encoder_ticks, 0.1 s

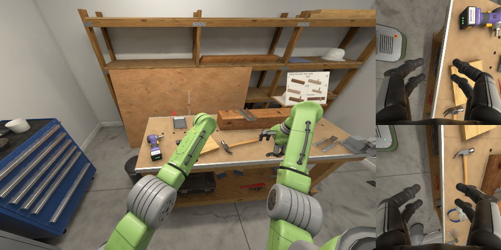R joints 31 5 90 31 69 -148 34, 532 -427 266, 26 0 -97, 97 0 26, 70, tips 18 -43 146, 18 43 146, -18 43 146, -18 -43 146. L joints -34 21 82 1 30 -132 -93, 558 -26 195, 16 26 -95, 97 15 21, 56, tips 18 36 147, 18 -36 146, -18 -36 146, -18 36 146. Torso joints 788. Base. Camera 120 -4 747, 78 -4 -62, -5 -100 0
2399,2108,3073,2399,2829,360,2430,70,18,-43,146,18,43,146,-18,43,146,-18,-43,146,1665,2292,2984,2061,2384,550,993,56,18,36,147,18,-36,146,-18,-36,146,-18,36,146,788,0,0,2048

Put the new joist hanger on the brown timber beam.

2400,2109,3071,2399,2830,361,2429,70,18,-43,146,18,43,146,-18,43,146,-18,-43,146,1665,2294,2982,2060,2384,550,993,56,18,36,147,18,-36,147,-18,-36,147,-18,36,147,788,6,-46,2053
